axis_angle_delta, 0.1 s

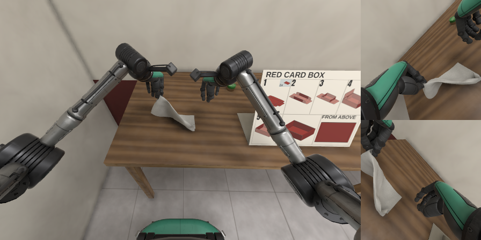R 571 -112 943, 1 -1 -100, 98 19 0, 0, tips 12 41 123, 27 54 125, 3 54 126, -13 56 122, -28 57 109. L 580 88 953, -1 0 -100, -97 22 1, 0, tips 12 -45 124, 23 -51 126, 3 -47 125, -13 -47 121, -28 -49 109. Base. Head 0 42. Camera 132 0 1306, 66 0 -75, 0 -100 0

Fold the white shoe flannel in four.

right position: -1.0 0.8 -1.2; rotation: 0.05 -0.15 -0.99 0.3; gripper: 2.6; thumb: -0.2 -1.6 0.1; index: -0.1 1.4 0.0; middle: 0.0 1.1 0.0; ring: 0.1 0.9 0.0; little: 0.0 0.9 0.0
left position: 0.0 0.0 0.0; thumb: 0.8 -3.6 -2.1; index: -0.4 2.2 -1.1; middle: 0.3 1.0 -0.6; ring: 0.0 0.0 0.0; little: 0.0 0.0 0.0
base: 0.0 0.0 0.0
head: -0.1 0.0
